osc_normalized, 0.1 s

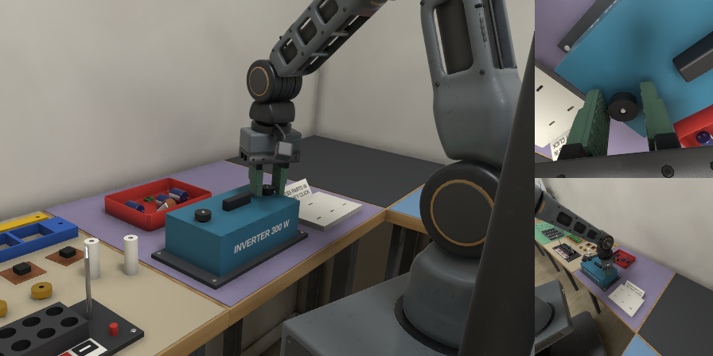R 434 38 91, 0 -1 -100, 25 97 -1, 32. Base. Camera -208 537 378, 75 -58 -32, -59 -80 7

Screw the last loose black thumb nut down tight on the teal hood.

[0.001, -0.002, -0.001, -0.001, 0.001, -0.164, 0.66, 0.000, 0.000, 0.000]
